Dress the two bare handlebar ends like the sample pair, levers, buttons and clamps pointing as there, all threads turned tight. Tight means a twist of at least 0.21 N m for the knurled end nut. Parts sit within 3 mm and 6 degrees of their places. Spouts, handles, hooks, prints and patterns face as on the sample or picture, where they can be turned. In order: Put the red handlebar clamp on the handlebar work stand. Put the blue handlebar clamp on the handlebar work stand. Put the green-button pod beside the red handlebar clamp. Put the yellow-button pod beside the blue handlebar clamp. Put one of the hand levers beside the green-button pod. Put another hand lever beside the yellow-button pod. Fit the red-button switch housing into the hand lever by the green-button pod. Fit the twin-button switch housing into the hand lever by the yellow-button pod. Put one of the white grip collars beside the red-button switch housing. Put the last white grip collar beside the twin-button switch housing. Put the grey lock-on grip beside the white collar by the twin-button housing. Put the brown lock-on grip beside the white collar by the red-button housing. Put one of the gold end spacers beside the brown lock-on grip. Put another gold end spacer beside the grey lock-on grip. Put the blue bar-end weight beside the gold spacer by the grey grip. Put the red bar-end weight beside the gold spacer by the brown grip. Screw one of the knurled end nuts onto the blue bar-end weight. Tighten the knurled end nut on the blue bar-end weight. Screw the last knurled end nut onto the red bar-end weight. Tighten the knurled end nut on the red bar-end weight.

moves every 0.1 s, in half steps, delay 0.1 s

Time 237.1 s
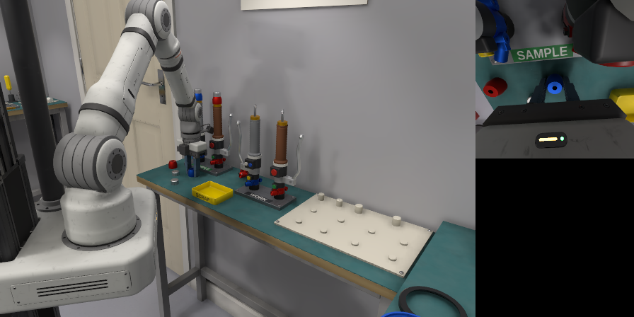C521 R458626545500600500575500434033e443495489

hold
R500488500
R500474500
R502450496500502500500
R507428492
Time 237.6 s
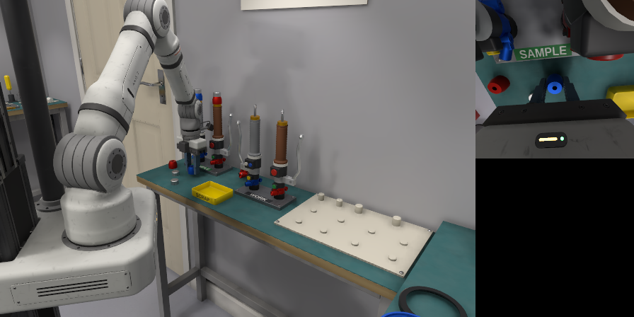C521 R458622545500600500575500433033e442494487

R522408480500508500500
R538398468500512500500
R553398460499516502500
R560402460499518502500
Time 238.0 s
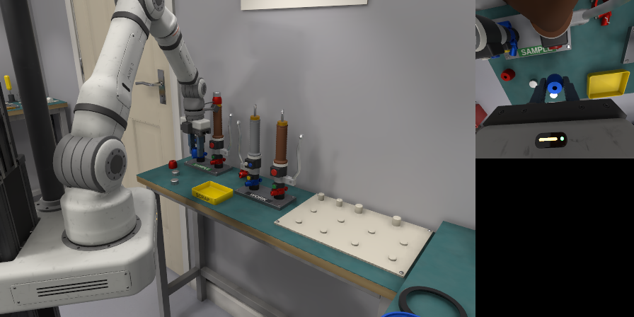C521 R464602540500600500570500429033e442484475

R567404461500518500500
R569404460498518499500
R570406458498520499500
R570406458498520499500
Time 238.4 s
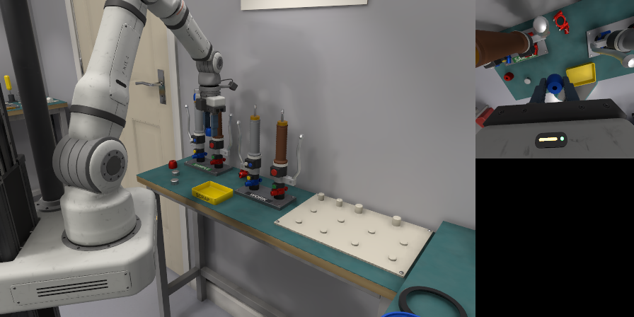C521 R479581531499600500559501419033e444475461

R569408456500518500500
R571410457500518500500
R574412456500518500500
R574414456498518499500
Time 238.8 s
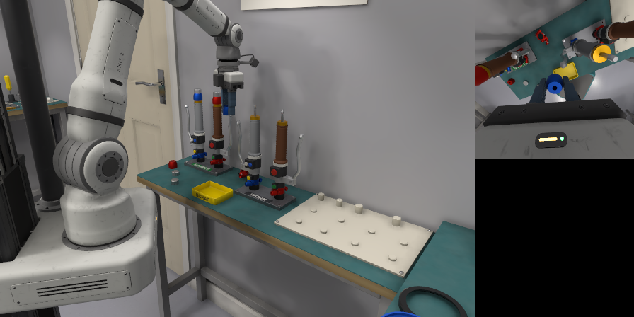C521 R494561521499600501547501412033e445471450

R571420457498516499500
R564428462498514499500
R549444468500512500500
R536460476501510498500
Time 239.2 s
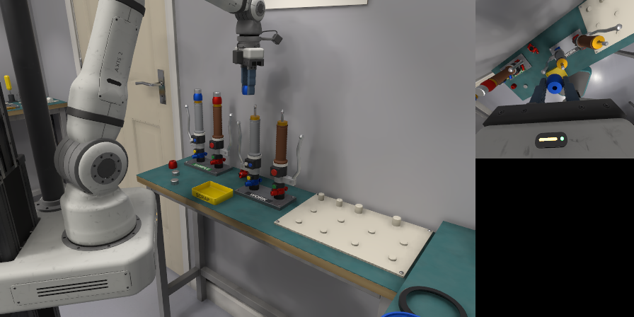C521 R509544512499600500536500407033e447470445

R521476486
R510486494498502499500
hold
hold
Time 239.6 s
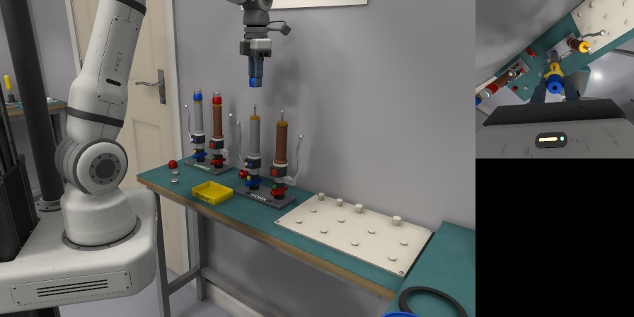C521 R513540510500600500533500406033e448470444

R500500500
hold
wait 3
R500510500
R500522500
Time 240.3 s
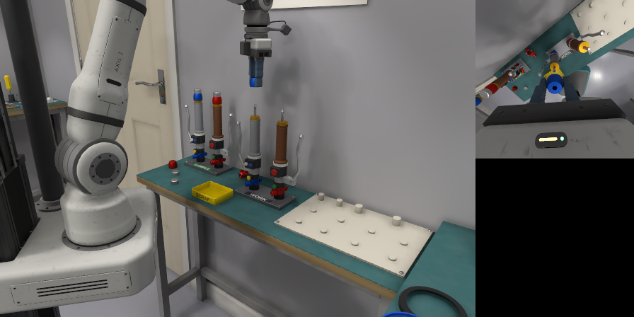C521 R513540510500600500533500406033e448470444

R501540503
R501552503
R500550500
R500536500
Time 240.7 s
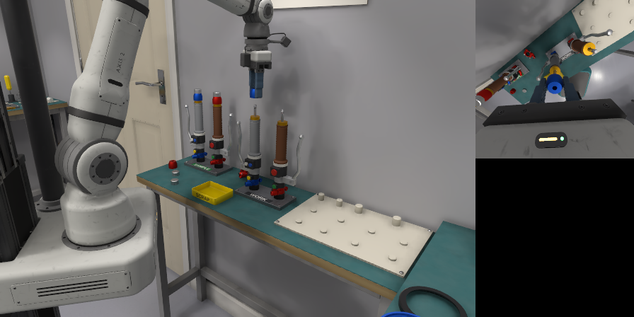C521 R513549510500600500533500406033e449471445

R500522500
R500514500
hold
hold
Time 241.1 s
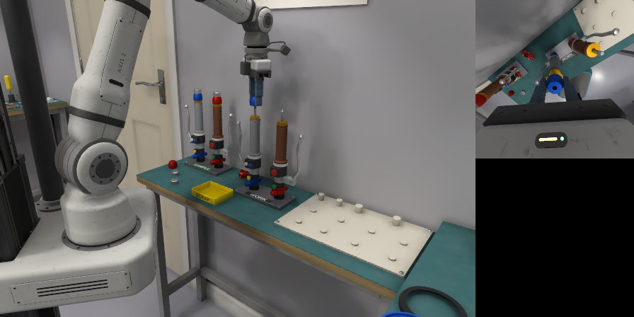C521 R513554510500600500533500406033e450471446

R500500500
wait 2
R500506500
R500516500
R500528500
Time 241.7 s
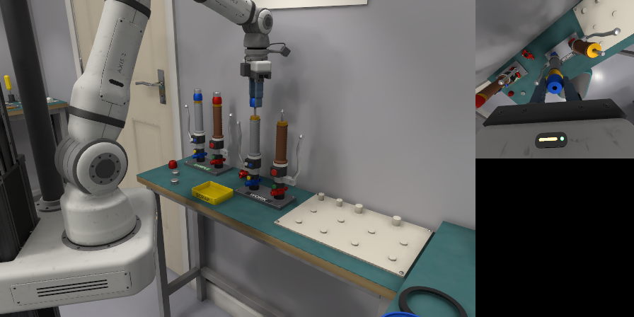C521 R513555510500600500533500406033e450471446

R500532500
R500526500
R500518500
R500510500
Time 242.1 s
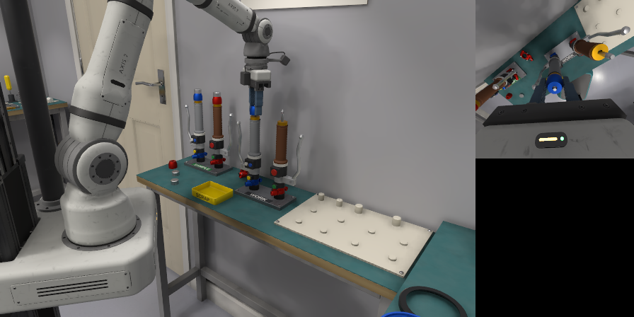C521 R513561510500600500533500406033e452472447

hold
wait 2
R500500500500500500511
hold
hold
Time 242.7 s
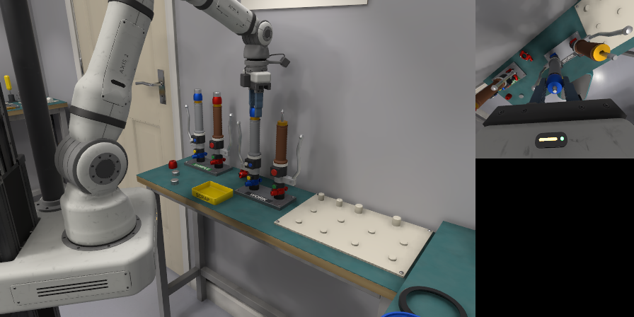C521 R513562510500600500533500406036e452472448

hold
hold
hold
R500488500
R500474500
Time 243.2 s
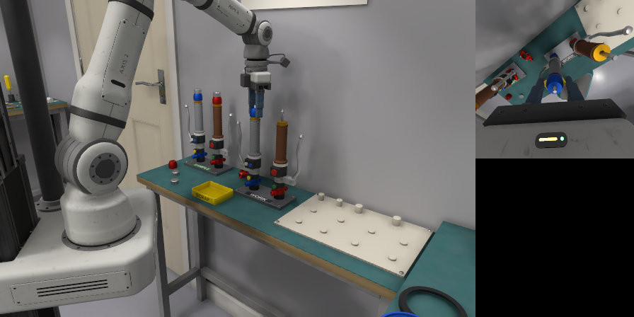C521 R513562510500600500533500406044e452472448

R498456499
R495444502500500500503
R480450507499496502500
R459468517498492504500
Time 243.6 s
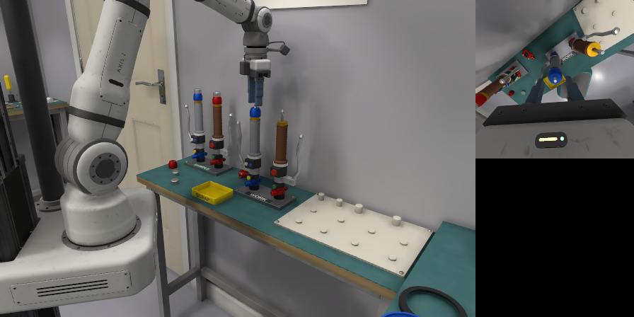C521 R512552510500600500533500406044e450471446

R435494531496488507500
R415518540495484509500
R408542548494480511500
R408554553493478512500
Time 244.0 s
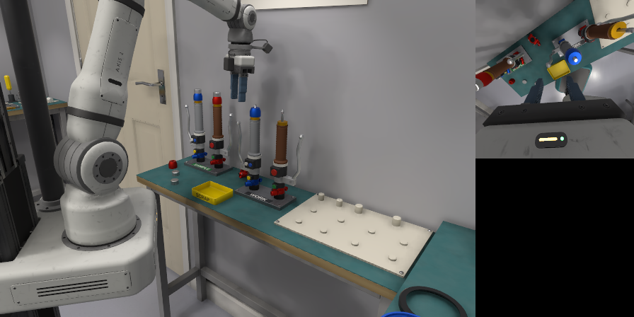C521 R497553517495600497543499410047e446471447

R411562556493478512500
R412568557495480509500
R411568555498480508500
R412568553499480506500
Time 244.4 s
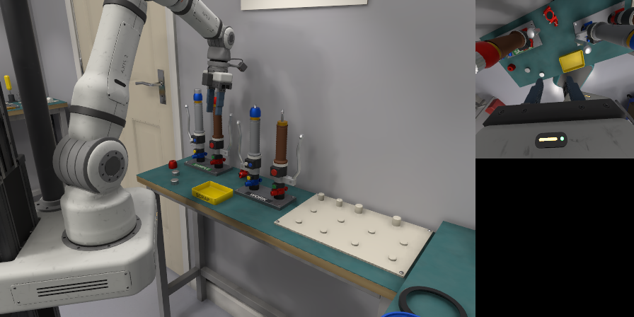C521 R478567530489599491557499418047e445474457

R419570554501480503500
R423574558503480499500
R427576560505480496500
R430578562507480495500
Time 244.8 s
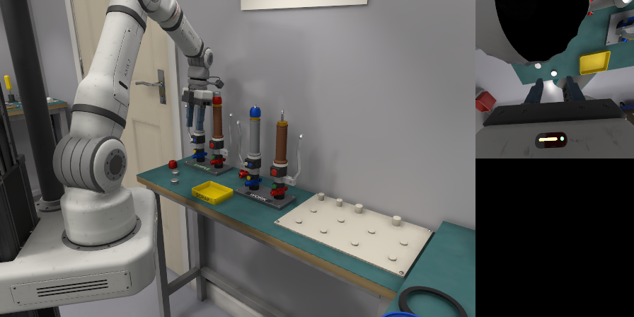C521 R460582542489599489569499427047e441479469

R434578564510480494500
R436578563511480492500
R440576561511482492500
R447568556510482494500
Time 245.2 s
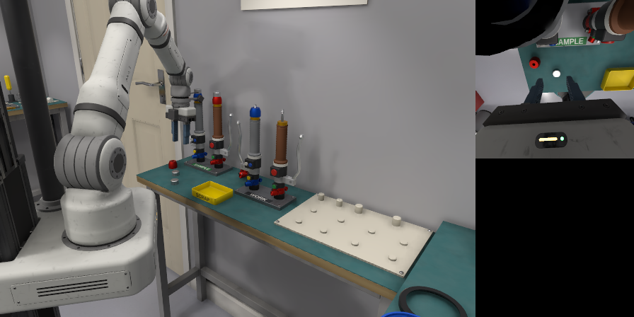C521 R446600556496600494579500439047e436487482

R458552543509486496500
R471538532508490498500
R482522520505494498500
R491512509
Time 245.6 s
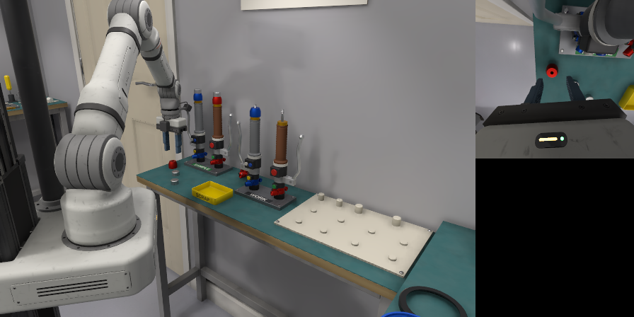C521 R438610564499600499585500447047e431495491

R495504504
hold
hold
hold
hold
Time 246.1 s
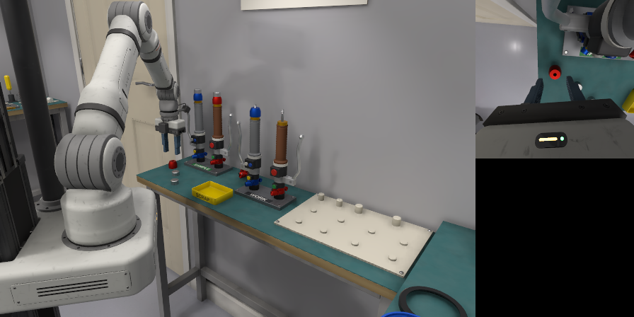C521 R437611565499600500585500447047e430496492

R500506500
R500516500
R500534500
R500546500
R502548501501498498500
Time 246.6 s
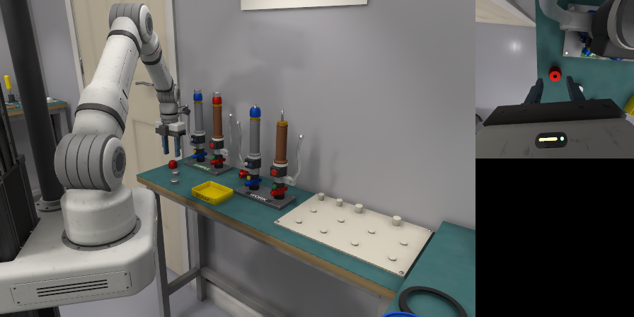C521 R437615565499600500585500447047e430498494

R500544500
R500534500500500500500
R500522500
R500508500
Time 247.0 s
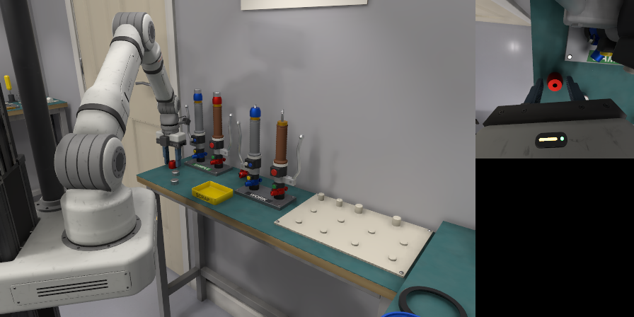C521 R437625565500600500585500448047e430503497

hold
R500500500
hold
R500500500500500500476
hold
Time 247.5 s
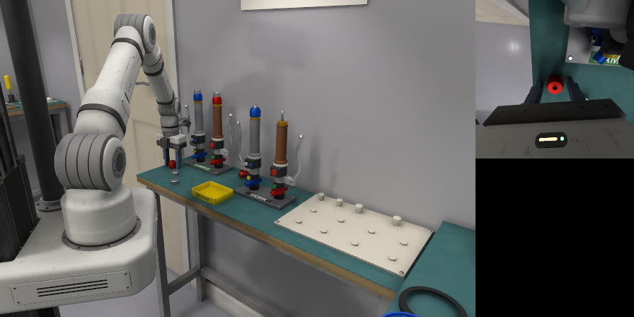C521 R437626566500600500585500447047e430503498

hold
hold
hold
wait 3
R500488500
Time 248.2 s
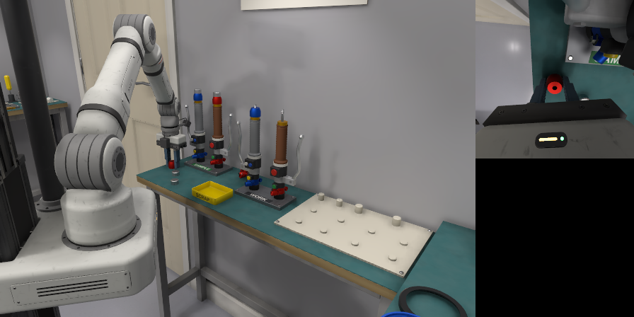C521 R437626566500600500585500447032e430503498

R501474498
R509452491500504500500
R523434483500506500500
R544422465499512502500
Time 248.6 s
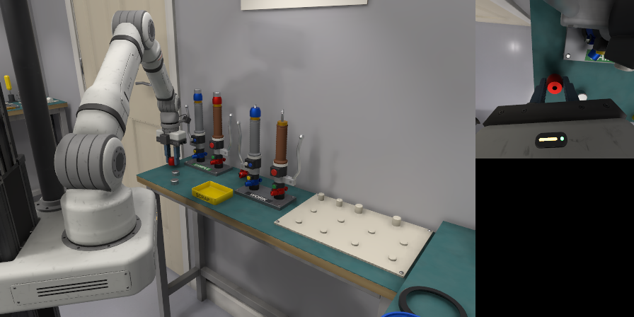C521 R437620565500600500584500446032e431500495

R563418450497518501500
R574420442497520501500
R576422439498520499500
R576422439500520500500
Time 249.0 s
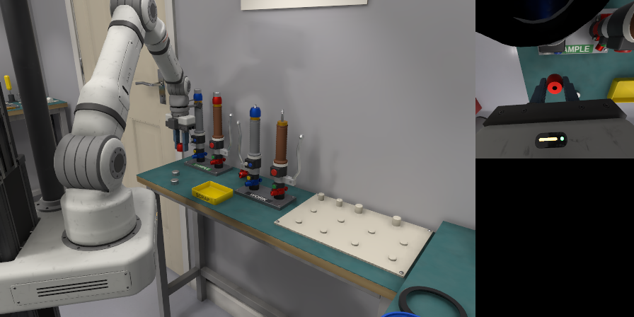C521 R450603555499600499578500437032e436488483

R577420442500520500500
R576420443498520499500
R577420442498520499500
R577420442498520499500
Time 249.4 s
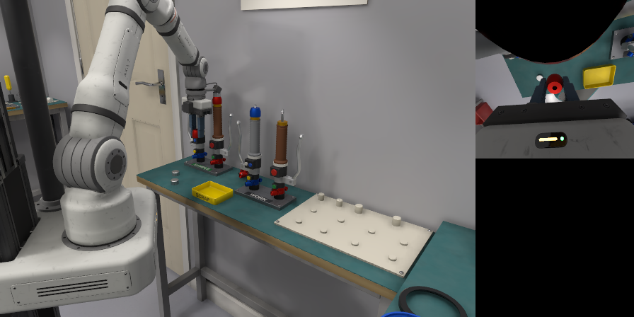C521 R466586542499600500567501426032e441478468

R580422441500520500500
R579424443500520500500
R578424440498522499500
R579424438498522499500
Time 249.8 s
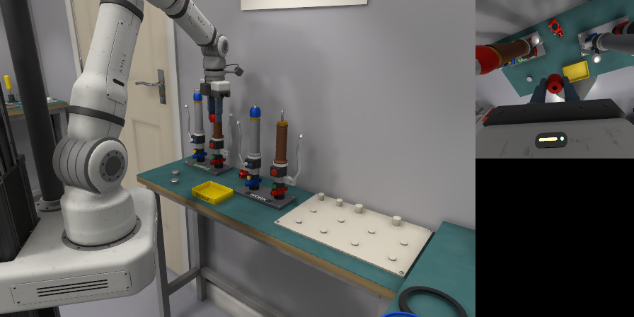C521 R483569529498600500555501417032e443473455

R579426438498522499500
R582432437498522499500
R586438437500522500500
R590446435500524500500
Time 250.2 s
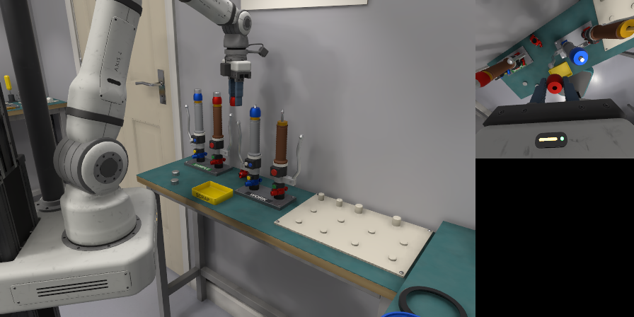C521 R500553516499600500540500409032e445470446

R593454432498524499500
R591464437499522497500
R585474444499520497500
R568482455499516497500
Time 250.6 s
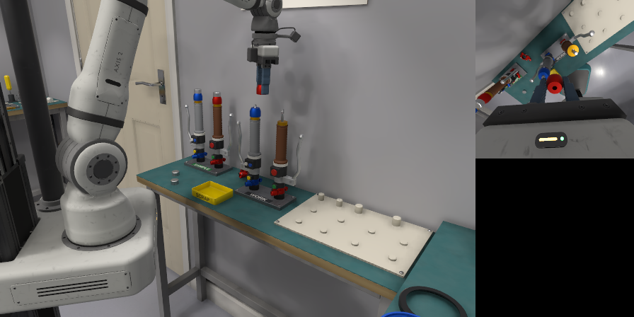C521 R520543501499600500524500403032e451470442

R548486467501512498500
R527490480501508498500
R515494490
hold
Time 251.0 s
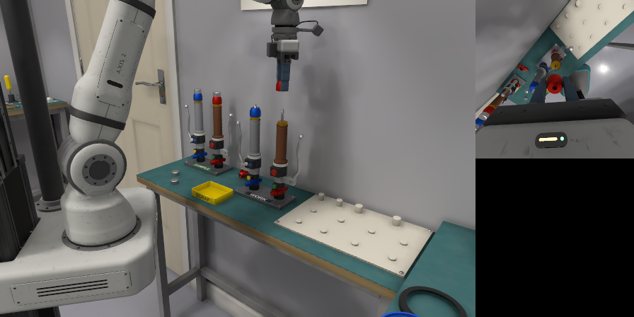C521 R531540493500600501515501401032e455471440

hold
hold
hold
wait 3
R500510500
